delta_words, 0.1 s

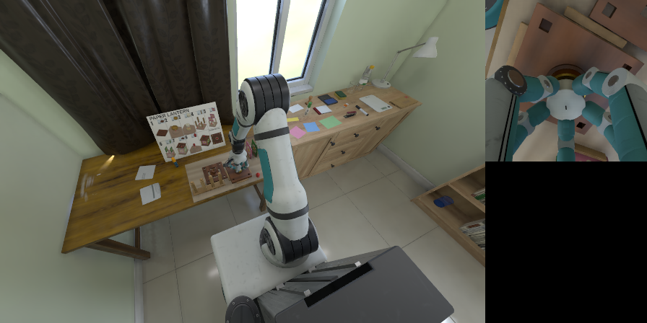R -25 800 559, 0 100 0, 7 0 100, 32, tips 0 -24 146, 23 -8 146, 14 19 146, -14 19 146, -23 -8 145. Base. Head -22 53. Camera 1621, 0 80 60, 100 0 0

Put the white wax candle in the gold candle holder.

R down 3 away 1 tipnear 1 close 15t500510495i484505492m491488493r510487492l514504493 B500500500
